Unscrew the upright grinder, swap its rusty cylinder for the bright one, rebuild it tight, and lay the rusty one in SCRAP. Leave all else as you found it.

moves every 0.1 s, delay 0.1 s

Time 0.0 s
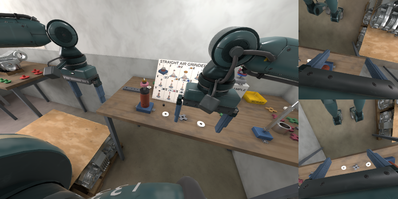C537 R536562300499600500406499533110e604520270 L441560330500600500406500533110e385502280

hold
R500498500 L500497500
R500491500e500491500 L500491500e500491500
R500483500e500482500 L500483500e500482500
R500476500e500477500 L500477500e500477500
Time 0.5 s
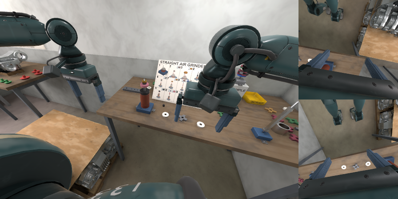C537 R536562300499600500406499533110e604521270 L441559330500600500406500533110e385503279

R500473500e499476500 L500474500e501477499
R500476500e500478500 L500476500e500479499
R500479500e500480500 L500478500e500479500
R500480500e500480500 L500480500e500479500
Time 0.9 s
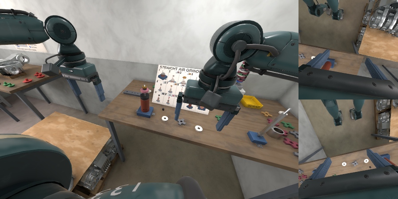C537 R536560300499600500406499533110e604520270 L441558330500600500406500533110e386503279

R500481500e500480500 L500481500e500480500
R500486500e501482500 L500485500e499482501
R500493500e501489500 Le498489501
hold
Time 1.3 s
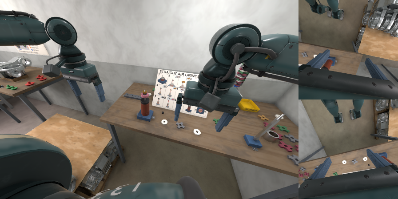C537 R536562300499600500406499533110e604520270 L441559330500600500406500533110e385503280

hold
L500499500
hold
hold
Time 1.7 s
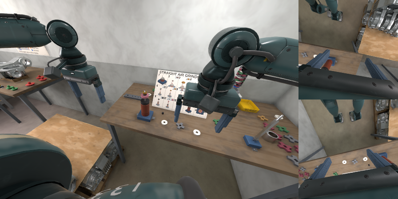C537 R536562300499600500406499533110e604520270 L441560330500600500406500533110e385502280

B507497501
B520492502
B534485504
B545481506
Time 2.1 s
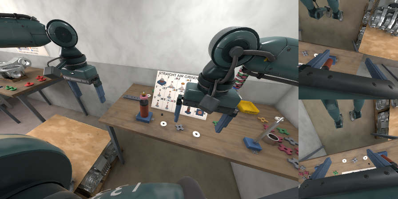C537 R536562300500600501406500533110e603520269 L441559330501600500406500533110e385502279

B551478507
B550479506
B544481505
B534486504
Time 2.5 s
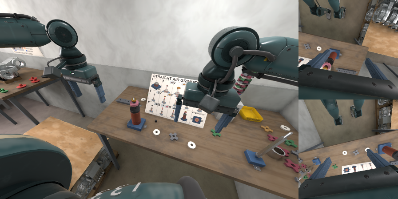C537 R536562300499600500406499533110e602520268 L441560330500600500406500533110e383502278

B520492503
hold
hold
hold
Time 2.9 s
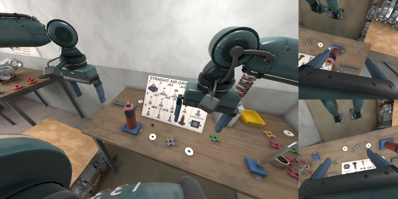C537 R536562300499600500406499533110e604520270 L441560330500600499406500533110e385502280

hold
hold
hold
hold
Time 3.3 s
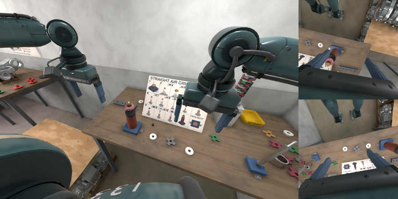C537 R536562300499600500406499533110e604520270 L441560330500600500406500533110e385502280

hold
hold
R508500503507503498463
R516499506515506496500
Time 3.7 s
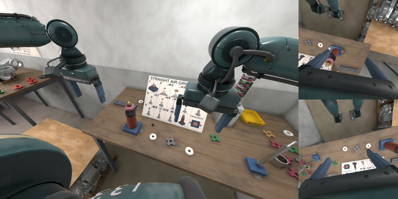C537 R537562300500600501406499534110e604520270 L441560330500600500406500533110e385502280

R522499507518504494500
R525499508518501494500
R531498510518501494500
R537498510518502494500
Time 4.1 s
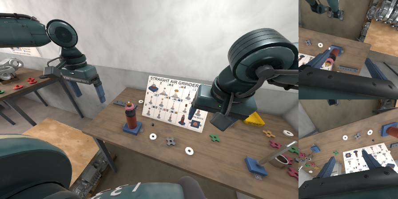C537 R547562304509596527407498538078e610518264 L441560330500600500406500533110e385502280

R546498509514508498500
R552499507508514504500
R555500507503517507500
R555501506500517508500e520512461
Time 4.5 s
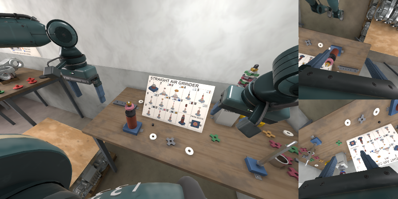C537 R567561307514590542414490550073e622522249 L441559330500600500406500533110e385502280

R554501505498517509500
R555500505498517509500
R555501505498517508500
R554501506498518507500
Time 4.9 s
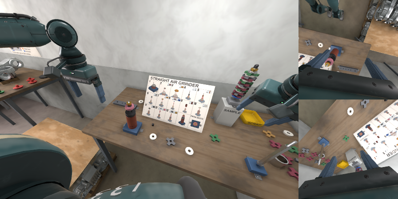C537 R591561309512592536432481570073e629528233 L441559330500600500406500533110e385502280

R554500506498518507500
R555500505498518507500
R555501505498518507500
R554501505498518507500e500499499
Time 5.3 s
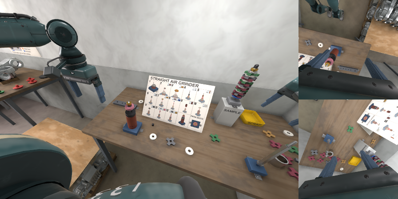C537 R615562311510595530456477587073e631531227 L441559330500600500406500533110e385502280

R554500506497518506500e499497503
R554500506497517505500e498497509
R555501506497518505500
R554504505497518505500
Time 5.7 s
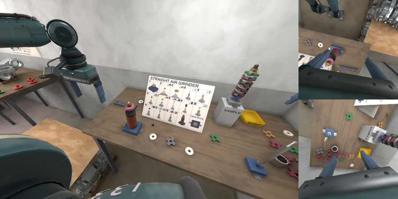C537 R639562313508597524482478596073e631530228 L441560330500600500406500533110e385502280

R549513502497518505500
R543525498496518505500
R530538493495518504500
R517547489495518504500
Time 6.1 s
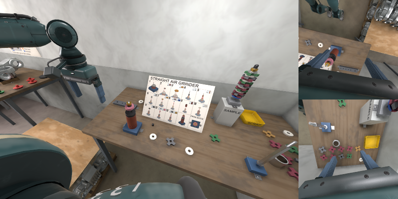C537 R660570313505599516511483598073e629531236 L441560330500600500406500533110e385502280

R507553486495518503500
R502553484495518503500
R500555484495519503500
R499550485496521503500
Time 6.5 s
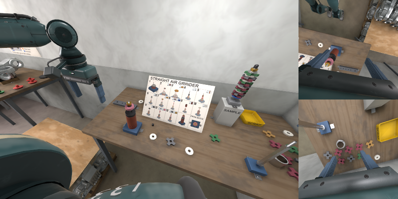C537 R663593306503600508538492592073e630539235 L441560330500600500406500533110e385502280

R499530491498532503500
R500510497500545502500
R500500501501551502500e500498500
R499499501501553502500
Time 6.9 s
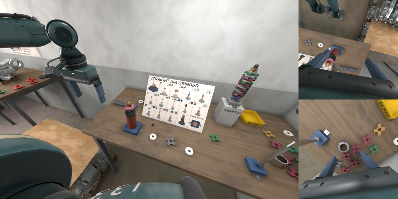C537 R662604303502600504580496559073e630544233 L441560330500600500406500533110e385502280

R500500500500553502500
R500500499500553502500
R500500500501552502500
R500500500501552502500
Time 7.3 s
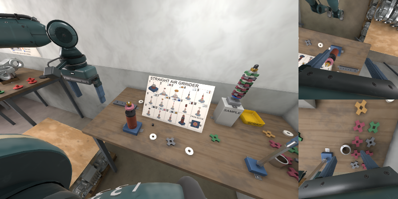C537 R662604303502600504599499484073e630543233 L441560330500600500406500533110e385502280

R500500500501553502500
R500500500500553502500e500496501
R500500500500553502500
R500499501501553502500
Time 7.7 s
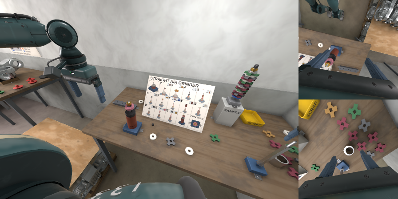C537 R662603303502600504558502419073e630542233 L441559330500600500406500533110e385502280

R500500500501552502500
R500500499501553502500
R500500500501553503500
R500504499500549503500
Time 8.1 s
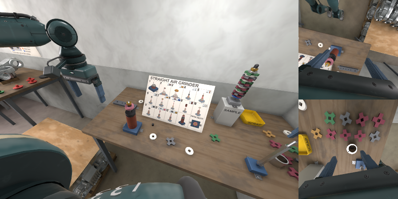C537 R662603303502600505483505402073e630542233 L441559330500600500406500533110e385502280

R500523493498531502500
R500542488496512501500
R500543490496502501500
R499533495
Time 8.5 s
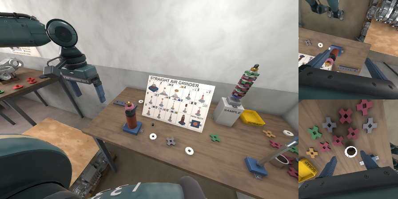C537 R662615300500600500448501415073e630546233 L441559330500600500406500533110e385502280

R499517499
hold
hold
hold
hold
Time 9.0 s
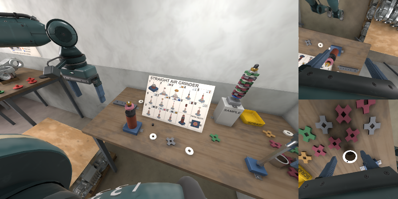C537 R662621299500600500448500414073e629549234 L441559330500600500406500533110e385502280

R494508502
R489517504
R490521504
R495520502
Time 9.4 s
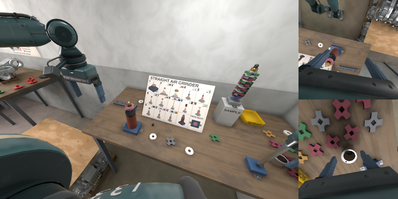C537 R659626300500600500448500414073e629550235 L441559330500600500406500533110e385502280

R498515501
R499509500
R500504500
hold
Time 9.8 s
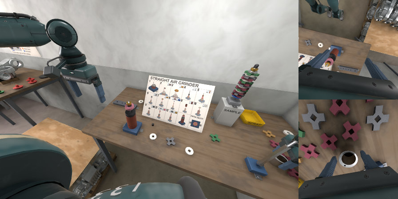C537 R659632301500600500448500414073e628553236 L441559330500600500406500533110e385502280

hold
R500500500500500500460
R500500500500500500460
R500500500500500500460
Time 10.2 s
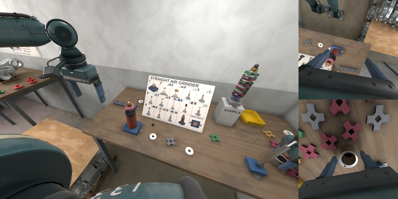C537 R659632301500600500448500414067e628553236 L441559330500600500406500533110e385502280

R500500500500500500460
R500500500500500500460
R500500500500500500490
R500500500500500500490
R500500500500500500490
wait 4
R500488500
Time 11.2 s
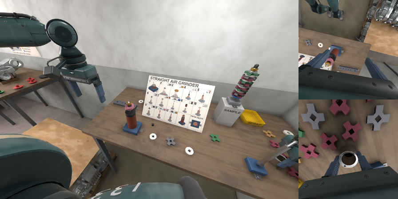C537 R659632301500600500448500414052e628553236 L441559330500600500406500533110e385502280

R499477498e504486492
R495470491
R488472480
R481477468
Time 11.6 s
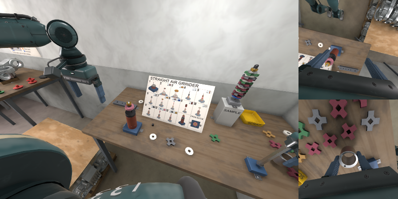C537 R657623298500600500448500414051e630549232 L441560330500600500406500533110e385502280

R476483460
R474486456
R472486455
R469486458
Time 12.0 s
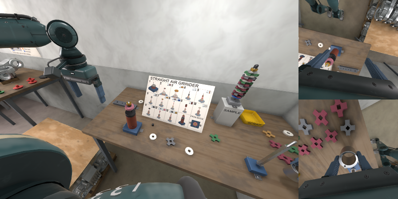C537 R646616281500600500448500414052e632544212 L441560330500600500406500533110e385502280

R466487463
R458489475
R452490490
R452491507
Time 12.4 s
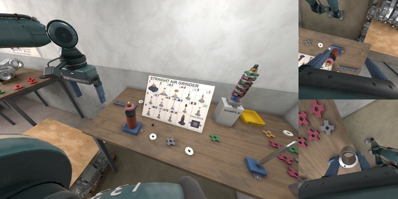C537 R630611268500600500448500414051e630542195 L441560330500600500406500533110e385502280

R454491521
R464489534
R475487542e506500547
R485488539
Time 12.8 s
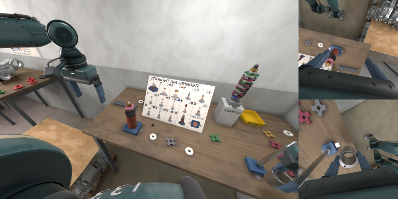C537 R613607278500600500448500414051e632543204 L441560330500600500406500533110e385502280

R493490530
R497495515
R499497505
hold
